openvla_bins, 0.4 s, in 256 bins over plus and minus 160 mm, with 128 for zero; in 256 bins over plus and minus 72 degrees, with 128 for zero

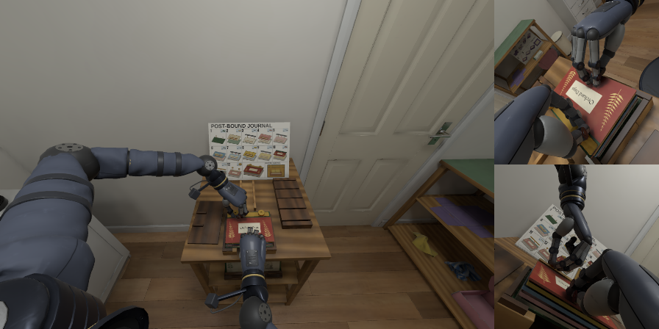R -3 250 567, -3 8 100, -2 -100 8, 0, tips 12 49 121, 21 50 125, 3 53 127, -13 47 121, -28 49 109. L -45 190 627, -1 78 62, -93 -23 29, 0, tips 24 -43 121, 21 -54 123, 10 -61 124, -10 -43 56, -22 -41 51. Base. Camera 628, 0 -78 -63

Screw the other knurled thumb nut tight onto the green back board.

128 128 128 128 128 128 0 128 128 128 128 128 128 128 128 128 128 128 128 128 128 128 128 128 128 128 196 182 0 128 129 130 128 130 128 128 129 129 128 128 128 128 128 128 128 128 128
